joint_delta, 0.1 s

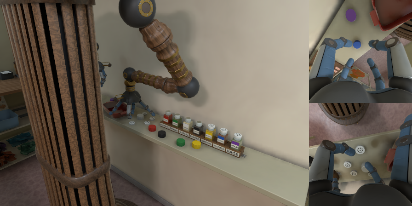R joints 18 41 -104 106 40 -93 59, 377 122 918, 0 -1 -100, 83 56 -1, 47, tips 0 -34 163, 140 0 163, 0 33 163, -146 0 157. L joints -75 -55 81 116 54 -97 101, 441 561 1035, 0 0 -100, 0 -100 0, 75, tips 0 47 179, 47 0 179, 0 -47 179, -47 0 179. Torso joints 575. Base. Camera -485 -783 1531, 71 59 -39, 64 -77 1

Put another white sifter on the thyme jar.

R500498497496493508498501t500501499i506500494m500500499r500500500 Lt500500500i500500500m500500500r500500500 B500500500
